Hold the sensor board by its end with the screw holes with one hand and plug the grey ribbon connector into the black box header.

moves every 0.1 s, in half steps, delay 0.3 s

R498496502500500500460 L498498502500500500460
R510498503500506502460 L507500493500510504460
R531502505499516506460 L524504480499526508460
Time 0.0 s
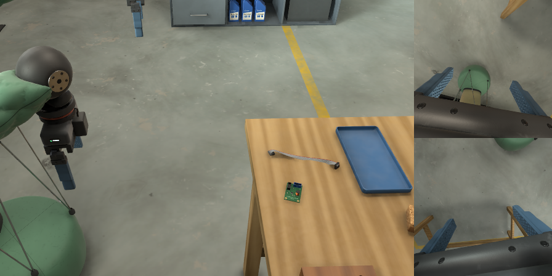C540 R427639390500600500487500599110e340612303 L446621515500600500513500401110e403582632

R557506509499526510460 L545512464499544514460
R577510511501534514500 L560520454502556518464
R590512514502540516500e586428534 L565526448504562520500e559520402
R592512513502542516500e588430540 L567528447506564520500e548480393
R590512516503542514500e589440544 L566528450510564517500e539454382
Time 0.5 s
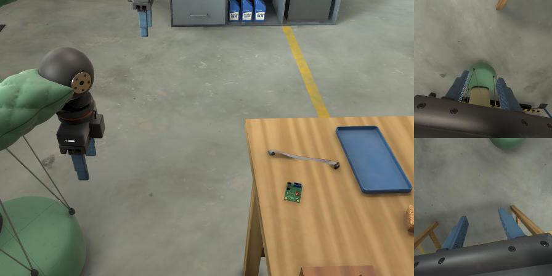C540 R436641391494600500501500600060e347606305 L453623509492600501490500401043e408585626

R590514516505542514500e589452546 L568530449511564515500e536452368
R596516517505542514500e591458552 L571536447513566515500e530450354
R596520517507540513500e589468552 L575538449513564513500e526462349
R598522519509542513500e589478554 L580542450515566511500e523474341
R596522517509542511500e584488554 L578544452519566506500e524504347
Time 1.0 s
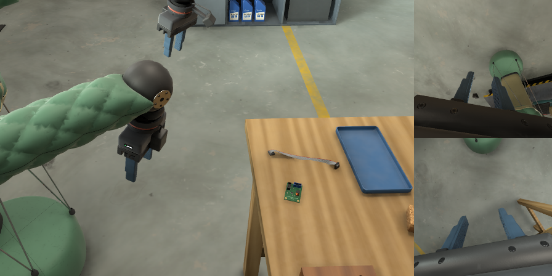C540 R461645394480598508538500592060e368590314 L472632495478596517436500423036e420580598

R596524519509542509500e584494556 L578544450520566504500e515512342
R594526519511540509500e580504555 L576546453520564504500e508520349
R594526519513542509500e580514555 L576544455520564500500e507534359
R598528519515544509500e580522557 L578550452522568498500e506552369
R598532519515544507500e576530557 L578554452522568496500e508570389
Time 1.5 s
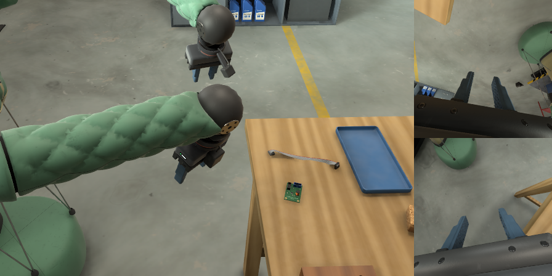C540 R488653399474593524570501572060e388584327 L494645481487589543404499472036e425574561

R596534519515544507500e572536555 L576550455520566494500
R596538519516548504500e569544554 L574554455519568490500
R596540517518548504500e563552550 L570550457519566486500e502568438
R594540515520550502500e559558547 L564550458519566484500e511588467
R592544517520552500500e552562543 L563550460517566484500e513586485
